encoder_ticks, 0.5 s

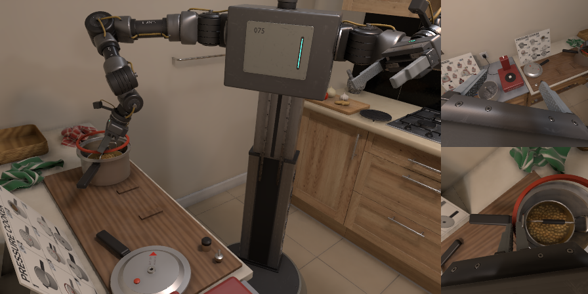R joints 89 69 -126 123 -68 -50 21, 389 -532 1029, 31 -43 -85, -83 -56 -2, 8. L joints 82 68 -43 125 -66 7 -93, 520 281 1422, 59 -62 -51, -80 -52 -30, 110. Torso joints 941. Base. Camera 1240 214 1584, -84 -30 -45, -35 93 5
3059,2829,611,3442,1276,1474,2283,8,2985,2826,1557,3470,1299,2130,993,110,941,0,0,2048

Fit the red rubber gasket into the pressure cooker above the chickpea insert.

2977,2829,656,3407,1335,1447,2235,1,2984,2827,1557,3470,1300,2130,993,110,942,0,0,2048
